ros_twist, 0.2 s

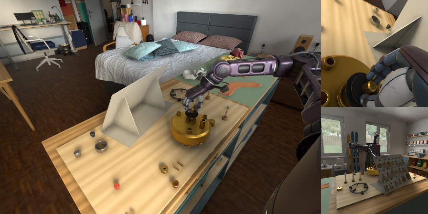R 470 -242 165, -1 -1 -100, 67 74 -1, 22, tips 12 22 104, 20 57 105, 6 56 106, -8 34 55, -18 32 50. Base. Camera 179 257 573, 57 -58 -58, -72 -70 -1

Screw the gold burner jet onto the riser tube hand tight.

twist: {linear: {x: 0.002, y: 0.001, z: 0.000}, angular: {x: 0.00, y: 0.00, z: 1.89}}
gripper: {position: 0.022}
thumb: {thumb_x: 0.000, thumb_y: 0.000, thumb_z: 0.000}
index: {index_x: 0.000, index_y: 0.000, index_z: 0.000}
middle: {middle_x: 0.000, middle_y: 0.000, middle_z: 0.000}
ring: {ring_x: 0.000, ring_y: 0.000, ring_z: 0.000}
little: {little_x: 0.000, little_y: 0.000, little_z: 0.000}
cmd_vel: {linear: {x: 0.000, y: 0.000}, angular: {z: 0.00}}
